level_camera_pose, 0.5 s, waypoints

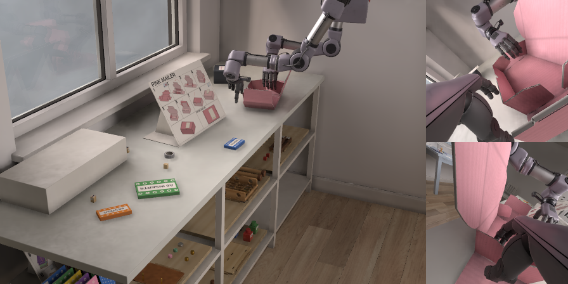R 337 966 2918, 9 98 -17, -24 -14 -96, 49, tips 15 15 125, 23 79 125, 5 79 125, -14 79 121, -35 80 110. L 135 959 2740, 1 98 18, -21 18 -96, 83, tips 15 2 124, 25 -96 125, 5 -95 125, -11 -40 66, -27 -37 59. Base. Camera 1793, 0 41 91, 100 -1 0
R584742979509598483476486404049t500500500i500500500m500500500r500500500l500500500 L534740935501598518479518404083t500500500i500500500m500500500r500500500l500500500 B500500500

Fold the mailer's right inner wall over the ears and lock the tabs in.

R584742980509598485476487404040t501509499i500495500m500497500r500498500l501498500 L534742935501598518479518404083
